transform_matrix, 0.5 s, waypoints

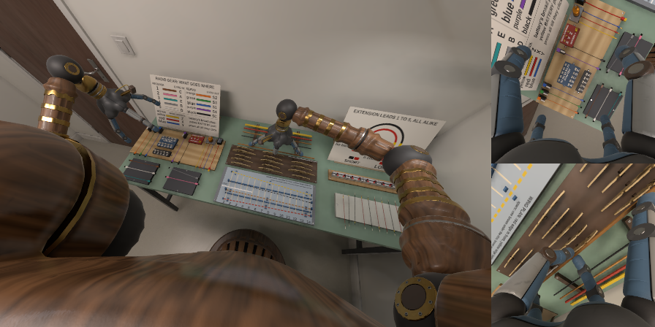R 634 -8 898, 1 0 -100, 100 1 1, 2, tips 0 -10 179, 138 0 164, 0 11 179, -138 0 165. L 520 633 1063, 21 -27 -94, -37 -91 18, 195, tips 0 110 179, 110 0 179, 0 -110 179, -110 0 179. Base. Camera 101 21 1635, 48 13 -87, 25 -97 0
right matrix: -0.015 1.000 0.010 0.634 1.000 0.015 0.002 -0.008 0.002 0.010 -1.000 0.898; gripper: 0.002; thumb: 0.000 -0.010 0.179; index: 0.138 0.000 0.164; middle: 0.000 0.011 0.179; ring: -0.138 0.000 0.165
left matrix: 0.907 -0.368 0.207 0.520 -0.307 -0.912 -0.273 0.633 0.289 0.184 -0.939 1.063; gripper: 0.195; thumb: 0.000 0.110 0.179; index: 0.110 0.000 0.179; middle: 0.000 -0.110 0.179; ring: -0.110 0.000 0.179
base: 0.000 0.000 0.000

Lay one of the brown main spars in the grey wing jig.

right matrix: -0.023 1.000 0.004 0.433 1.000 0.023 -0.018 -0.021 -0.018 0.004 -1.000 0.894; gripper: 0.000; thumb: 0.000 -0.009 0.178; index: 0.141 0.000 0.161; middle: 0.000 0.008 0.178; ring: -0.141 0.000 0.161
left matrix: 0.907 -0.367 0.207 0.520 -0.307 -0.912 -0.272 0.633 0.289 0.183 -0.940 1.063
